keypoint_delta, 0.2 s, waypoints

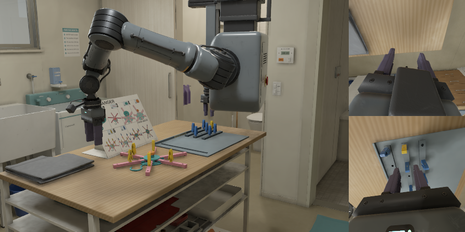R 209 414 2111, 0 100 0, 82 0 -57, 34. L -302 336 1242, 1 100 0, 62 0 -78, 59. Base. Camera 542, 0 20 98, 100 1 0

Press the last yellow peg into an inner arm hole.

R519517527501499502498499499 L500500500500500500500500500
